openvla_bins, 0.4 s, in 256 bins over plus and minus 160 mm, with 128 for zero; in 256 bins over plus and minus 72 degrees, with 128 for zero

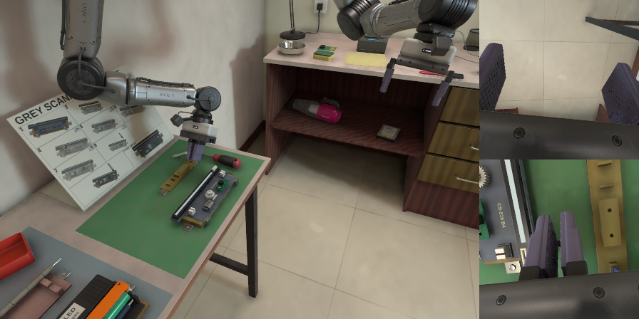R -136 -9 926, -22 97 8, -90 -23 37, 8. L 368 -144 670, -20 90 38, -84 -36 40, 94. Base. Camera 621, -4 -80 -60

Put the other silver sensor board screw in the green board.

180 149 98 128 128 128 0 128 128 128 128 128 128 255 128 128 128
